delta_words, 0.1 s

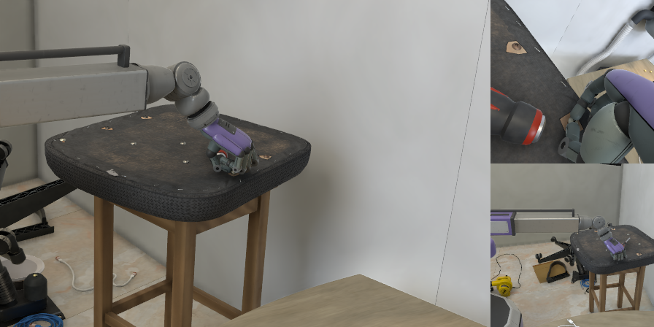R 15 588 1499, 1 99 13, 99 0 -10, 0, tips 17 38 102, 20 57 102, 7 34 80, -8 30 72, -17 31 65. Camera 783, 2 35 94, 100 -7 0

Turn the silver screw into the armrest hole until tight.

R down 3 tipaway 3 cw 20 tipright 1t500501499i500497499m500500500r500500500l501500500
